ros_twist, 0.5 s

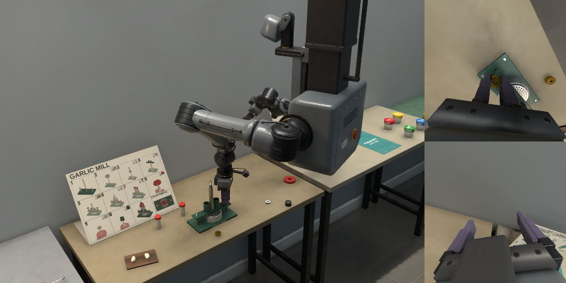R 514 -338 1140, 71 -40 -58, -3 -84 54, 94. L 389 78 888, 0 0 -100, -38 93 0, 23. Base. Camera -520 1369 1919, 54 -72 -43, -81 -58 -4

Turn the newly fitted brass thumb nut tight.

right_twist: {linear: {x: 0.000, y: 0.000, z: 0.000}, angular: {x: 0.00, y: 0.00, z: 0.00}}
right_gripper: {position: 0.094}
left_twist: {linear: {x: -0.002, y: 0.000, z: 0.002}, angular: {x: 0.00, y: 0.00, z: -0.01}}
left_gripper: {position: 0.038}
cmd_vel: {linear: {x: 0.000, y: 0.000}, angular: {z: 0.000}}
